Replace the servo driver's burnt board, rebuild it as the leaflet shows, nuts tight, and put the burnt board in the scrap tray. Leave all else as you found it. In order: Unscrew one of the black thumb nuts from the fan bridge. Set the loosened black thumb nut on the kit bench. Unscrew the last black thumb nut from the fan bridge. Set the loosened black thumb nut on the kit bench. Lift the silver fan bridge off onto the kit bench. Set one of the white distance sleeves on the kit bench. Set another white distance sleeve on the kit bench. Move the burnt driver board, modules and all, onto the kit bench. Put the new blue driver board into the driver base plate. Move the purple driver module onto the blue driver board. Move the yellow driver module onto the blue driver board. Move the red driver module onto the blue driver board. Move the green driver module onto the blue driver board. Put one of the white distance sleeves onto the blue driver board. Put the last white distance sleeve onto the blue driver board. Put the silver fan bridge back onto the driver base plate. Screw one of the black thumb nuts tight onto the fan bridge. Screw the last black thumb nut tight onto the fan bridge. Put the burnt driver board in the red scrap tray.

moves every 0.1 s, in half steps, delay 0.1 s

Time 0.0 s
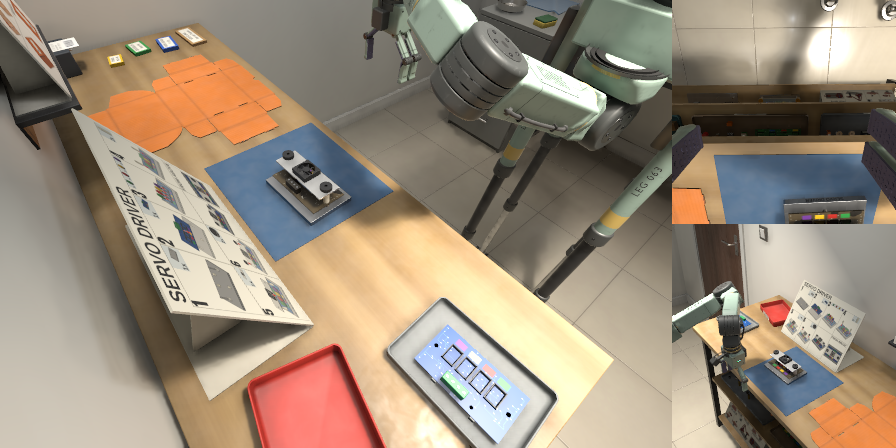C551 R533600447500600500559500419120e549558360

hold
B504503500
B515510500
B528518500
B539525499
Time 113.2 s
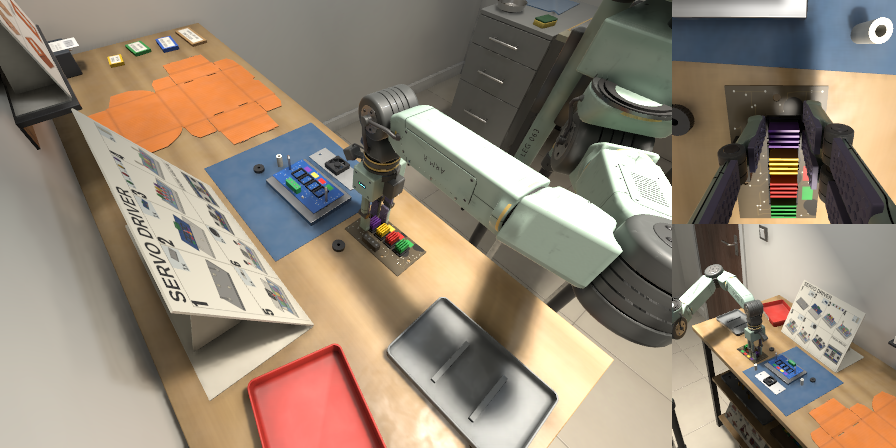C551 R521635362500600500577500564030e574570288

hold
R500500500500500500489
hold
hold
hold
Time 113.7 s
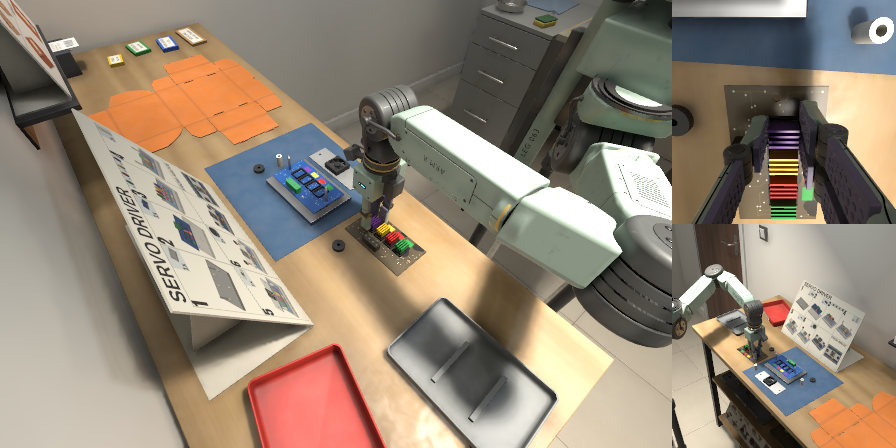C551 R521635362500600500577500564024e574570288

hold
R500500500500500500494
hold
hold
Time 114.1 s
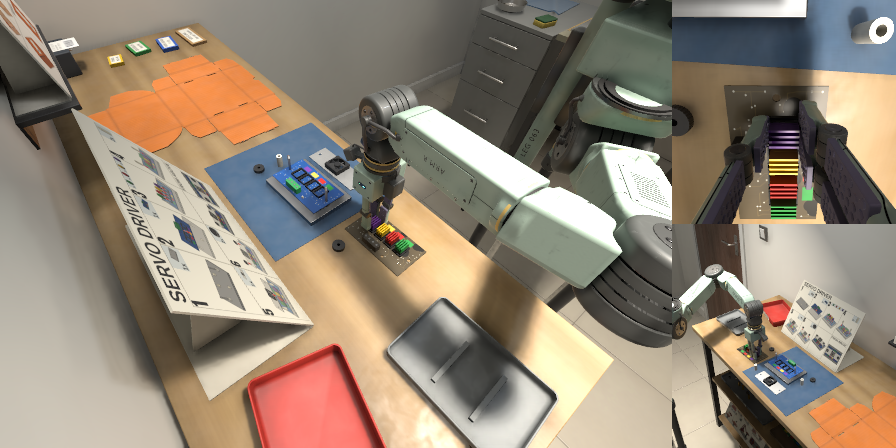C551 R521635362500600500577500564024e574570288

R500480500
R498458500
R494444506
R484438514
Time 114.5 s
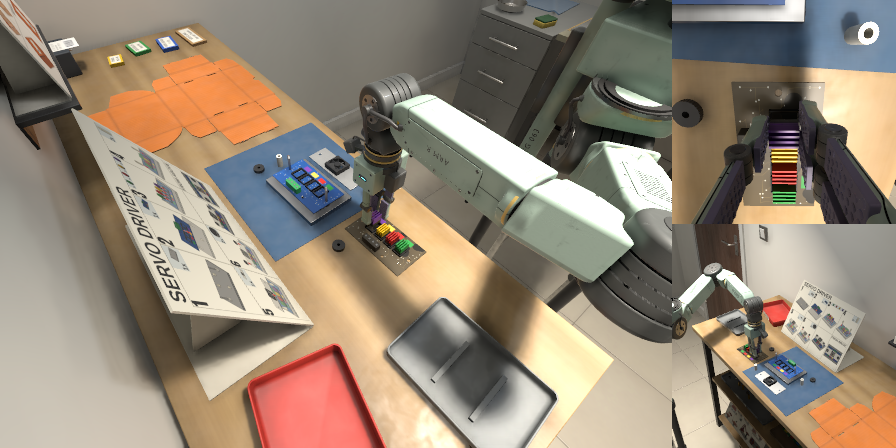C551 R521629362500600500577500564024e574568288

R462446532
R442458550
R432478560
R426492564
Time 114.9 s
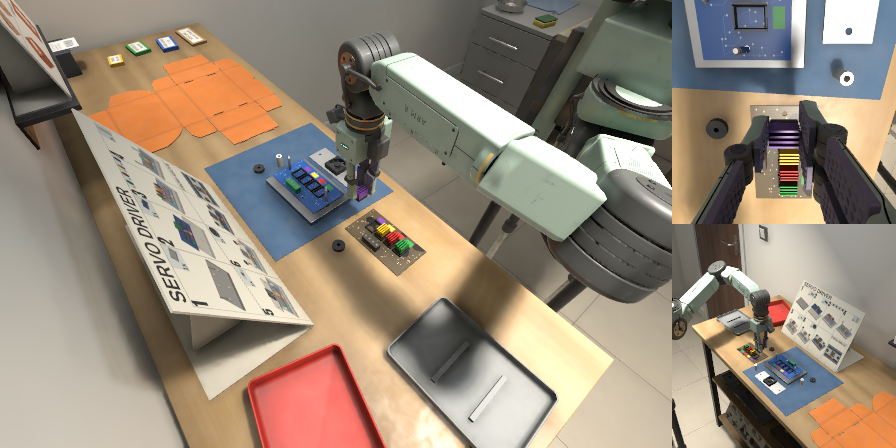C551 R511619370500600500577500564024e567562295

R424500564
R424502566
R426502566
R428504562
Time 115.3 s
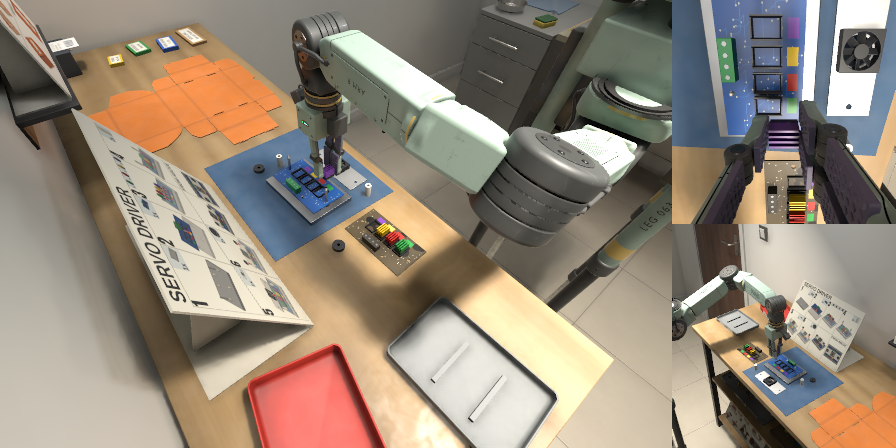C551 R493618386501600500577499564024e547562314

R434514554
R446524544
R466530528
R486530512
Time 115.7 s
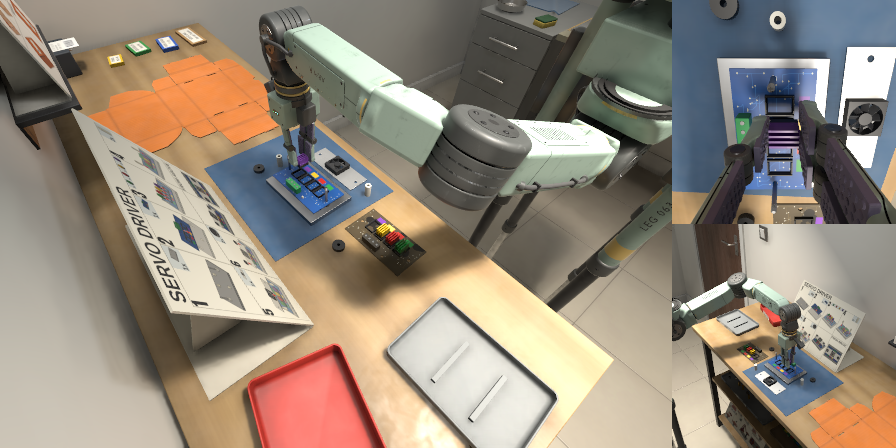C551 R482621395501600500577499564024e539564324

R496520502
hold
R500502500
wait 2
R500504500
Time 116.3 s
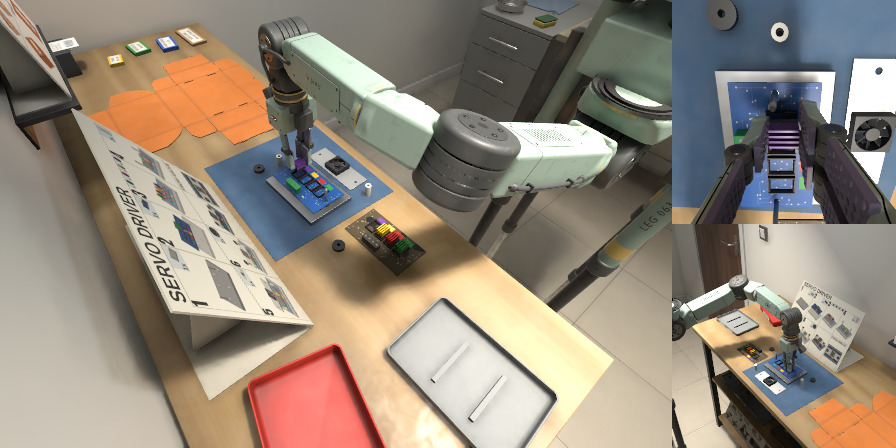C551 R481625396500600500577500564024e538566326

R500508500
R498510498
R498510498
R498510498
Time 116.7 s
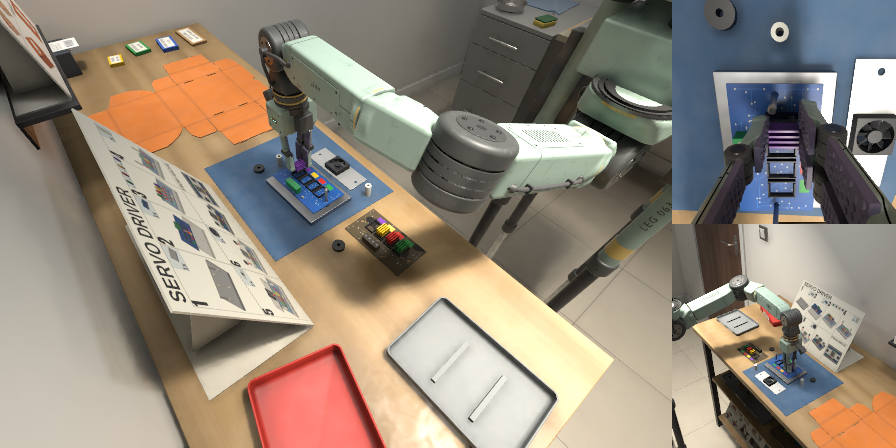C551 R480627396500600500577500564024e538567326

R498510500
R500508500
R500508500
hold
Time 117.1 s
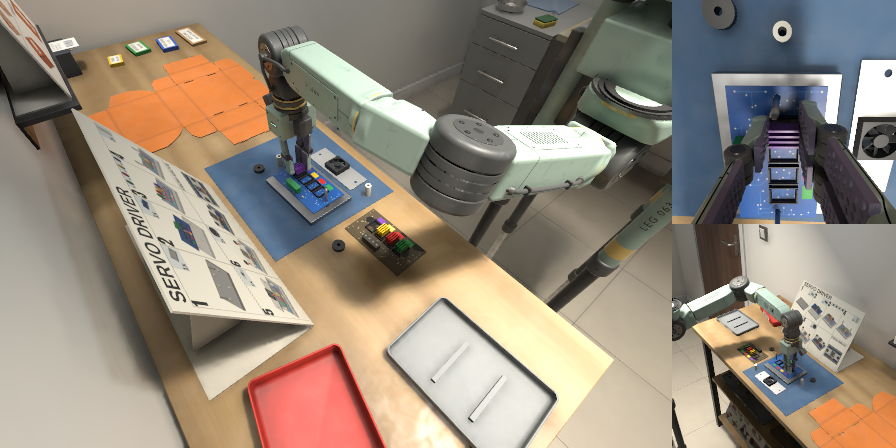C551 R480628396500600500577500564024e537568326

hold
R500502500500500500510
R500502500500500500506
hold
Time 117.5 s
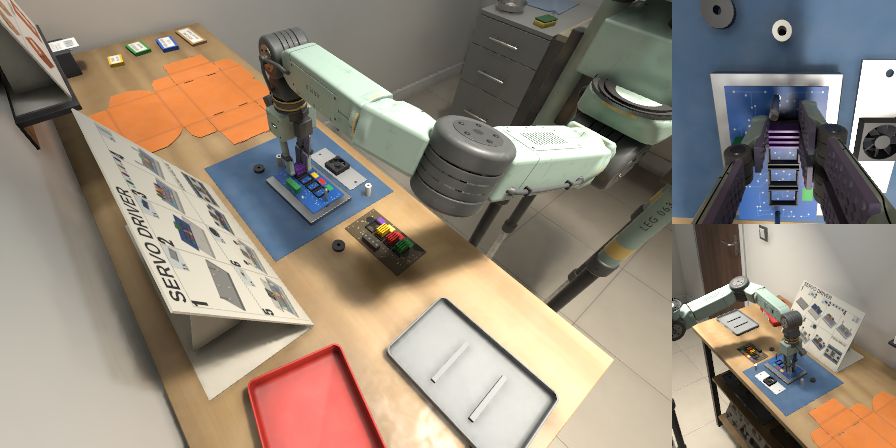C551 R480629396500600500577500564024e537568325

hold
hold
hold
R500486500
R502470498
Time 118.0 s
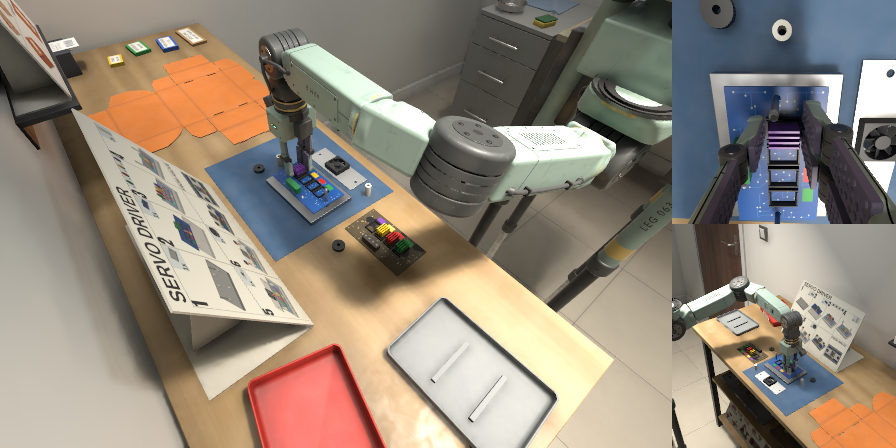C551 R480629396500600500577500564030e538568325

R518454484
R536448468
R556460450
R572482438
